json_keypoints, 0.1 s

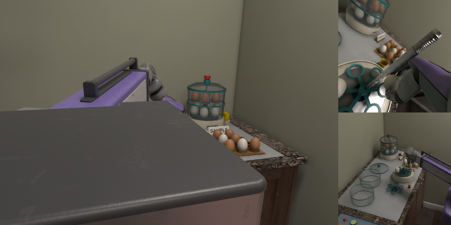R 534 -323 128, 1 0 -100, 2 -100 0, 36, tips 15 18 122, 24 69 123, 6 69 123, -7 29 64, -17 31 57. Base. Camera -322 -40 440, 92 -29 -27, -29 -96 3
{"arm": {"points": [533.3, -323.1, 247.9, 533.4, -295.4, 127.8, 534.4, -351.3, 127.9], "thumb": [14.8, 17.9, 121.9], "index": [23.8, 68.7, 123.0], "middle": [6.2, 68.8, 122.6], "ring": [-7.5, 28.6, 64.3], "little": [-16.7, 30.9, 56.6]}, "base": [0.0, 0.0, 0.000]}

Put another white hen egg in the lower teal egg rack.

{"arm": {"points": [529.6, -311.5, 235.3, 529.9, -290.5, 115.4, 529.8, -331.4, 115.2], "thumb": [15.7, 27.6, 119.9], "index": [23.1, 63.7, 122.2], "middle": [6.1, 65.0, 121.6], "ring": [-7.7, 28.8, 63.7], "little": [-16.0, 30.9, 57.1]}}
